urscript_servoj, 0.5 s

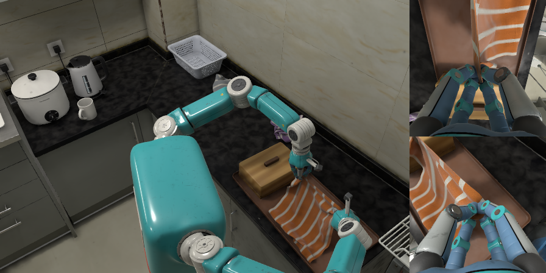R joints 104 79 -103 106 144 -28 83, 537 -195 179, 33 71 -62, 48 -69 -54, 0, tips 0 -5 123, 4 0 123, 0 6 125, -7 0 127. L joints 112 30 -82 81 -72 82 -47, 484 -5 191, 7 -8 -99, -50 -86 4, 0, tips 0 7 124, 4 0 123, 0 -5 127, -8 0 128. Torso joints 301. Base. Camera -28 -786 1259, 15 71 -69, 96 -27 -7
servoj([1.8119, 1.3710, -1.7911, 1.8455, 2.5172, -0.4885, 1.4503]) # right
rq_move(255) # right
set_thumb([0.000, -0.005, 0.123]) # right
set_index([0.004, 0.000, 0.123]) # right
set_middle([0.000, 0.006, 0.125]) # right
set_ring([-0.007, 0.000, 0.127]) # right
servoj([1.9619, 0.5308, -1.4271, 1.4118, -1.2616, 1.4363, -0.8176]) # left
rq_move(255) # left
set_thumb([0.000, 0.007, 0.124]) # left
set_index([0.004, 0.000, 0.123]) # left
set_middle([0.000, -0.005, 0.127]) # left
set_ring([-0.008, 0.000, 0.128]) # left
set_torso([0.301])
set_base([0.000, 0.000, 0.0000])

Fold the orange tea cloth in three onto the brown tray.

servoj([1.7832, 1.3678, -1.7509, 1.8317, 2.4850, -0.5056, 1.4717]) # right
set_thumb([0.000, 0.029, 0.091]) # right
set_index([-0.038, 0.000, 0.072]) # right
set_middle([0.000, -0.039, 0.069]) # right
set_ring([0.043, 0.000, 0.068]) # right
servoj([1.9636, 0.5312, -1.4287, 1.4018, -1.2643, 1.4413, -0.8246]) # left
set_thumb([0.000, -0.029, 0.090]) # left
set_index([-0.036, 0.000, 0.073]) # left
set_middle([0.000, 0.048, 0.065]) # left
set_ring([0.045, 0.000, 0.065]) # left
set_base([0.000, 0.000, -0.0001])
